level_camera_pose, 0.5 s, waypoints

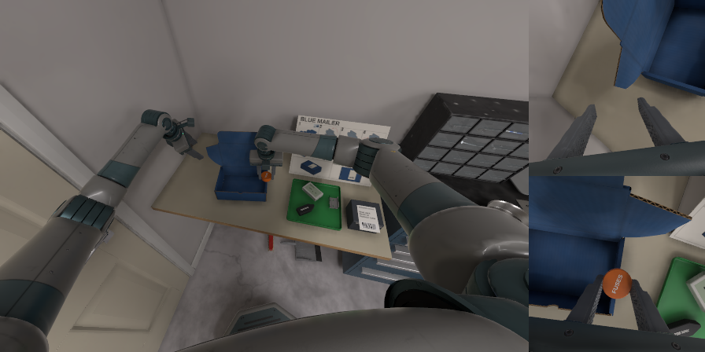R 10 682 565, 1 99 16, 100 -1 -4, 46. L -306 596 651, 16 88 45, 44 34 -83, 72. Base. Head -12 50. Camera 794, 0 77 64, 100 0 0
R502671391501599516600499496046 L424649413516588545544534417072 B500500500 E500500

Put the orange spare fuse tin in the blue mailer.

R477672406501598517600500497036 L423649413
